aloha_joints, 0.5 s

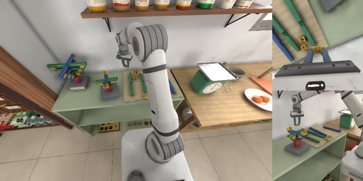R joints -16 32 82 -4 61 39, 658 156 137, 10 -3 -99, 37 93 1, 29. Torso joints 385. Base. Camera -1 142 610, 62 -7 -78, -11 -99 0
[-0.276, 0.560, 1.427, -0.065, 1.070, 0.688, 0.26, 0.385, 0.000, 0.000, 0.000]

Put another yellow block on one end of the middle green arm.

[-0.346, 0.456, 1.514, -0.092, 1.123, 1.142, 0.00, 0.385, 0.000, 0.000, 0.000]
